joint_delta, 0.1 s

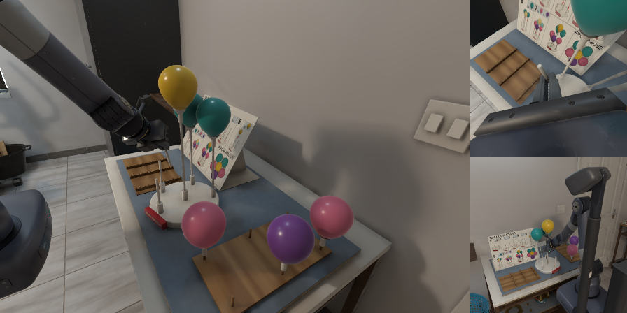R joints -2 24 119 101 26 -149, 493 113 1043, 59 45 -67, 76 -60 27, 6. Torso joints 578. Base. Camera 321 -548 1340, 50 74 -45, 84 -54 5

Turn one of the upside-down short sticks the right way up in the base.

R593490555627548420495 B500500500
